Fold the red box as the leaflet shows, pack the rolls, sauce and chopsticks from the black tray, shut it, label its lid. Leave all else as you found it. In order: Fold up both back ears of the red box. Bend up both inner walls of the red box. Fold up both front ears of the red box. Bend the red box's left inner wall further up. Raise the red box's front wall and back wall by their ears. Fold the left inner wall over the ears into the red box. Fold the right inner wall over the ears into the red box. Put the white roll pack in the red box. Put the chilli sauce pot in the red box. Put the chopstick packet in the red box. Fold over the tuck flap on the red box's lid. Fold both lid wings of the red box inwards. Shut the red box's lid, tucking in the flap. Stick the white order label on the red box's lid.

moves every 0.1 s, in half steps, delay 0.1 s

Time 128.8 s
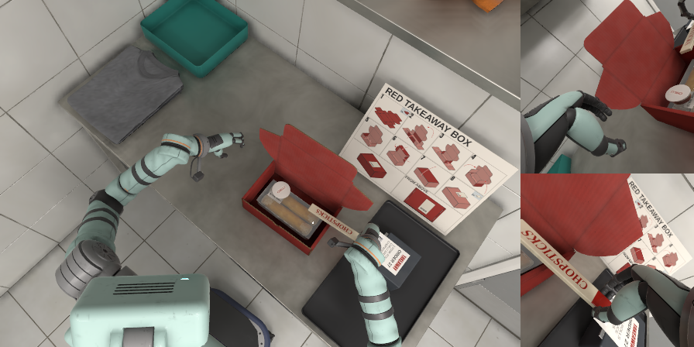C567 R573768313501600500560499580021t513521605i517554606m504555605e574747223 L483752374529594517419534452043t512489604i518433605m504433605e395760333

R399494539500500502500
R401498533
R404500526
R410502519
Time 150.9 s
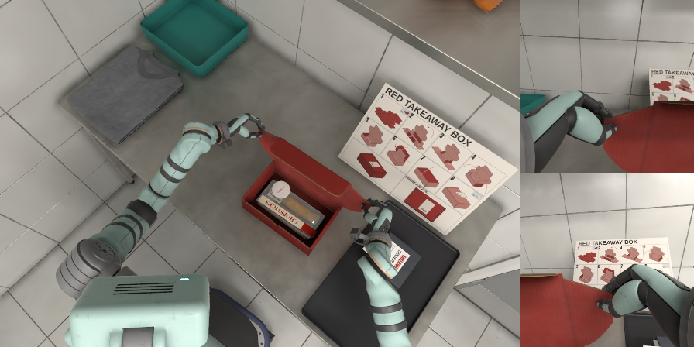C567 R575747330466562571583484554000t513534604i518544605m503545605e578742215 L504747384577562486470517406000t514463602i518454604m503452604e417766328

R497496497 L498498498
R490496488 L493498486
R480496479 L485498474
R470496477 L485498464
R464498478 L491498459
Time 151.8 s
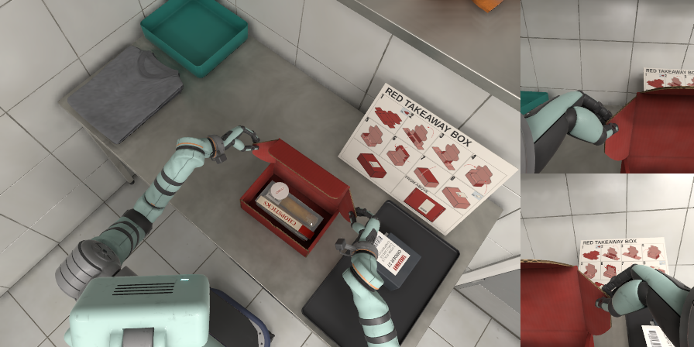C567 R565747324467562571583483553000t515534604i518545605m503541604e576745210 L501747373577562487471517406000t516465602i518453604m504457602e414771322

R477500501t499509497i499495498m500499500 L506502481t499493497i500505498m500499500
R479500502t498500500i500499500m500502501 L503502484t498499499i501500500m500498501
R480500500t498500500i500501500m499503501 L501504484t498499499i500499500m500497501
R480502498t498502499i501499500m500501500 L500502484i500501500
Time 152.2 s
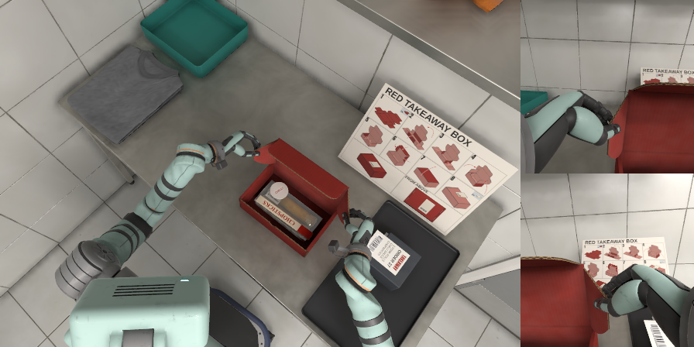C567 R562747323468562571583483553000t516531605i518547605m503542604e575747211 L501747370577562487471517406001t517467603i518451605m504456602e414772320

R480502500t498502499i501499500m500501500 L501500484t497499499i500501499m500498500
R479500502t498500499i501500499m500503500e500502508 L506500483t497501499i501499499m500496500
R476500505t497494499i500506499m500511500 L509500479t496508500i501493499m500491501
R474500507t496499499i500501499m500505500 L511500480t495506501i501496500m499494502
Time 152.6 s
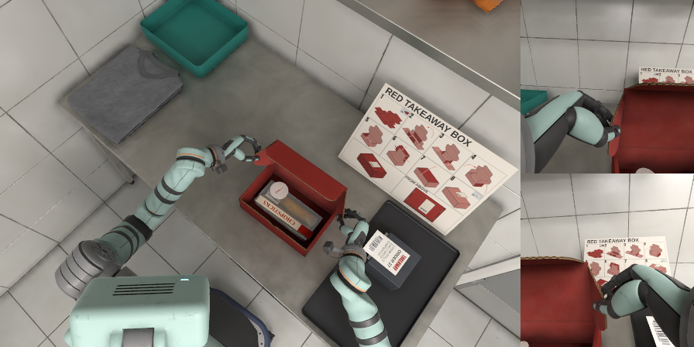C567 R559748323467562571583483553005t516529605i518550606m503543605e575748211 L501748367577562487471517406005t517469603i517449605m504454602e414773319

R476500507t496495499i500506499m500508501 L511500480t495512501i501491500m499490502
R478500507t496496499i500504499 L510500482t496510501i501493501
R477500509t496490499i500509499m500510501 L514498483t497512501i501490501m500491501e517504489
R477500511t497494499i499505499m500505500 L516498483t500503501i500494501m500496501e519504490
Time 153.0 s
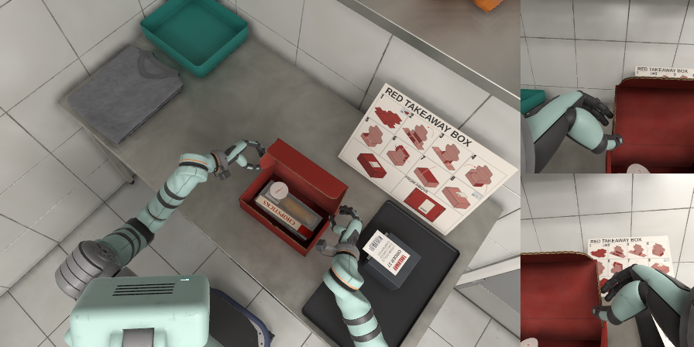C567 R555748324467562571583483553021t512522604i518559605m503554605e573750214 L503748363577562487470517406029t511482604i518438605m503442605e415774317

R474500515t500492500i499508499m500508499 L519498480t502503500i500492500m500494500
R472500516t501497501i500505500m500505500 L523498478t502500500i500496500m500496500
R473500519t502495501i500508500m500508500 L525498481t501503500i500495499m500495500
R478498518 L522498484i501498499
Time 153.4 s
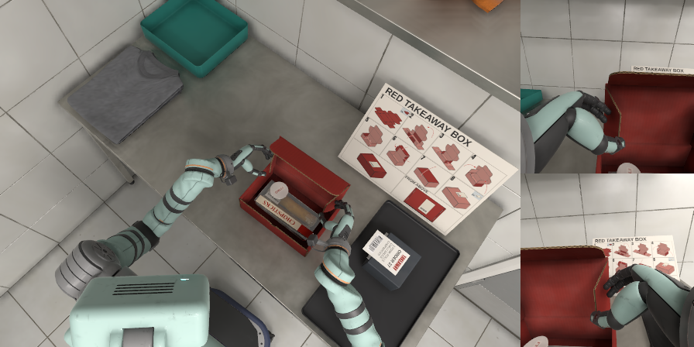C567 R550748327467562571583484553037t511515604i517567604m503562605e571753219 L507748360577562487470517406040t512486605i518430605m503436605e419775315

R488498510t501498500i501504501 L512498490i501500500
R496498499t500499500i501502501m500502500 L501496496t500502500m500498500
R510498484t500499500i501500501 L482496506i501503501
R525498471500496498500t500498500m500502500 L464498517500504500500t500502500m500498500
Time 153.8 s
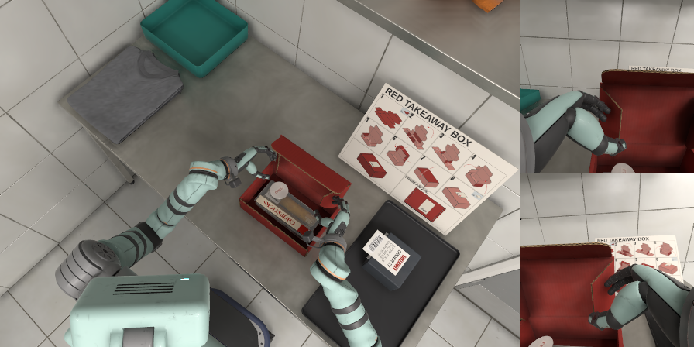C567 R548749328467562571583484553046t512512604i517574605m503567605e570754222 L510748358577562486470517406046t512488605i518427605m503433605e421775314

R538498465497486495500i501499501 L456498525503512505500i500502500
R544496469493476492500t500497500i501501500m500503500e545432442 L458496534507522508500t500503500i500499500m500497500
R547494473492470490500i500499500e546416449 L461494539508530510500
R545494479490468488500i500498500e542408460 L467494540510534512500i499500500
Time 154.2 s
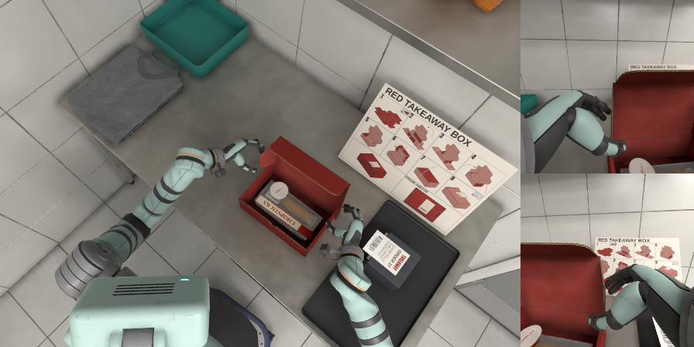C567 R557749322461566564575482564049t512509604i518573605m503570605e576746211 L501749364572566479458518411048t512491605i518429605m503430605e412773320

R539492488491466486500e533414479 L477492538512534513500
R535492498493466484500t500497500i500501500m500503500 L486492534514534511500t500503500i500498500m500497500
R531490507494466482500t500496500i500502500 L499490531516534510500t500504500
R527488516494468480500t500497500 L508488528516532510500i500498500
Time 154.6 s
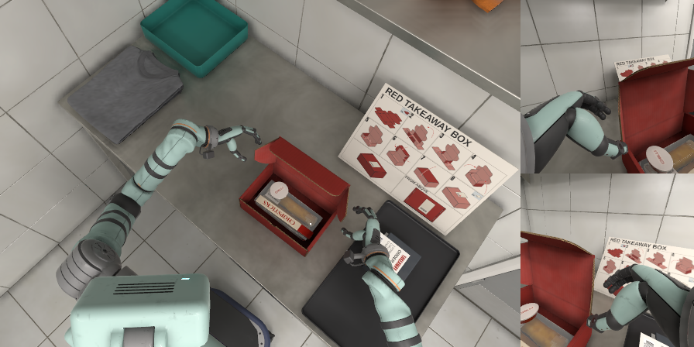C567 R565748320454574549554479582052t512507604i518572605m503572605e583727205 L496748372559574469435521427052t512493605i518428605m503428605e406763332

R524488522494468480500t500493500i500506500m500506500 L514490528516532510500t500506500i500494500m500494500e533462536
R519490525494468480500 L517490526518532510500
R512490527496466479500 L522488519519532508500
R504488529498466479500 L528490514519530508500t501502500
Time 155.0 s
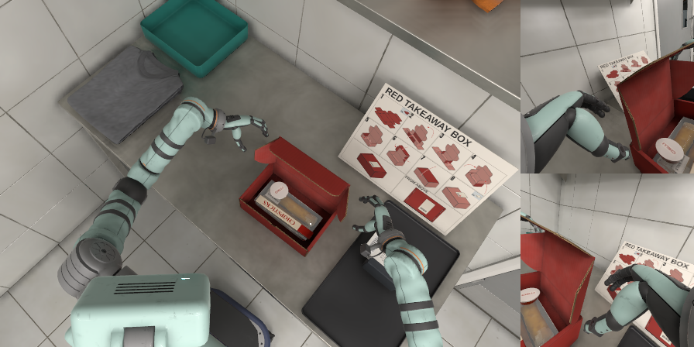C567 R571747324456583535529477593064t512501604i518578605m503578605e585720212 L500746379545583466418524449064t512499605i518422605m503422605e412754340

R495488534501468478500 L536490506521530507500
R486490538501470478500t500498500i500503500m500503500 L541488499521528505500t500504500i500497500m500497500
R477492538502476480500t500494500i500507500m500507500 L541490491520524502500t500507500i500494500m500493500
R474492533503482484500t500498500i500502500m500502500 L538492486518520502500t500503500i500497500m500497500
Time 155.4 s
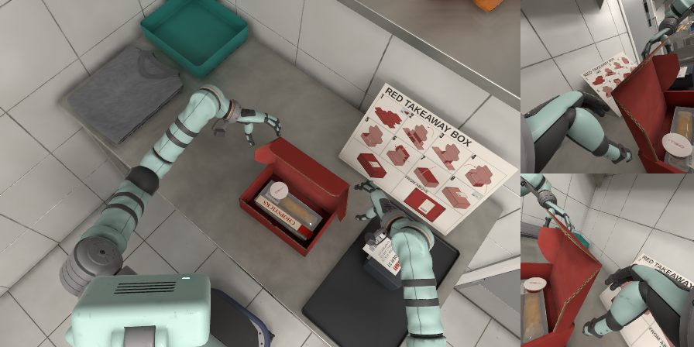C567 R570745332462589525503474597069t512499604i518580605m503580605e584721225 L508745380534589470408526472070t513502605i518420605m503420605e421747345

R478492526503486486500t500495500i500504500m500505500 L530492486514514501500t500504499i500495500m500495500
R484494519504490491500 L521494488508510500500
R490496508501494494500 L512496492
R496496501500498498500 L503496497
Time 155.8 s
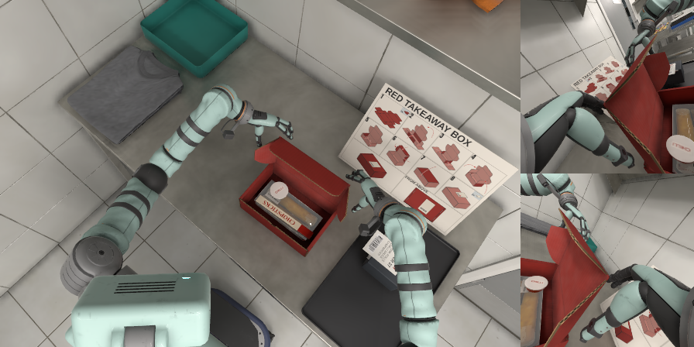C567 R566745338468592523491472596080t512493604i518586605m503586605e582722233 L514745378530592475405527484080t512507604i518413605m503414605e428744346

hold
hold
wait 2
R497496497
L497496497
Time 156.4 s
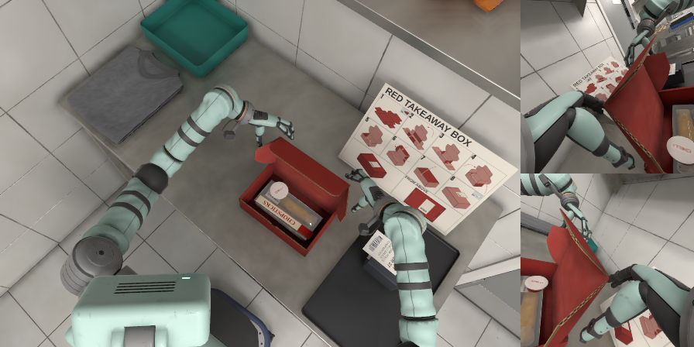C567 R566745338468592523490472596080t512493604i518586605m503586605e582722233 L514745378531592475405527484081t512507604i518413605m503414605e428744346

R498496498
hold
hold
R495496497500502500500t501501500i499499500m501499500 L499496496t500499501i500502501m501501500
R491496496500504502500t501506501i499498500 L499496494500498500500t500496501i500503501m501502500
